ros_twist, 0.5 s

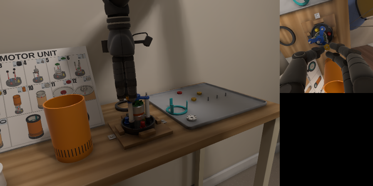R 550 -13 137, -1 0 -100, -79 61 0, 7, tips 0 -16 176, 15 18 178, -15 8 175. Base. Camera 163 308 307, 68 -66 -32, -71 -70 -7

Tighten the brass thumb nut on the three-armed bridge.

twist: {linear: {x: 0.002, y: -0.001, z: 0.000}, angular: {x: 0.00, y: 0.00, z: -0.51}}
gripper: {position: 0.011}
thumb: {thumb_x: 0.000, thumb_y: -0.026, thumb_z: 0.008}
index: {index_x: 0.000, index_y: 0.027, index_z: 0.008}
middle: {middle_x: 0.000, middle_y: 0.005, middle_z: 0.000}
cmd_vel: {linear: {x: 0.000, y: 0.000}, angular: {z: 0.000}}
